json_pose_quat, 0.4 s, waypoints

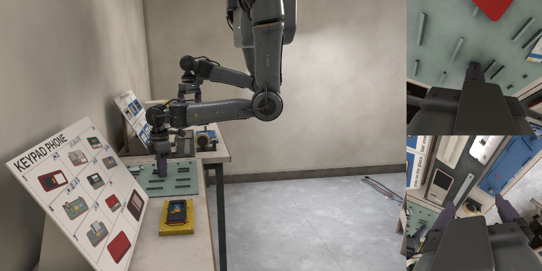R 285 -242 976, 0 0 -100, -71 -71 0, 94. L 392 181 818, 1 0 -100, 37 -93 0, 3. Base. Camera 264 1272 1213, -2 -97 -24, -100 3 -5
{"right": {"position": [0.285, -0.242, 0.976], "rotation": [0.001, 0.924, -0.383, 0.001], "gripper": 0.094}, "left": {"position": [0.392, 0.181, 0.818], "rotation": [0.001, 0.982, 0.189, 0.003], "gripper": 0.003}, "base": [0.000, 0.000, 0.000]}

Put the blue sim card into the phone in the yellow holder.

{"right": {"position": [0.284, -0.242, 0.975]}, "left": {"position": [0.362, 0.188, 0.816], "rotation": [0.002, 0.947, 0.321, 0.000], "gripper": 0.006}}
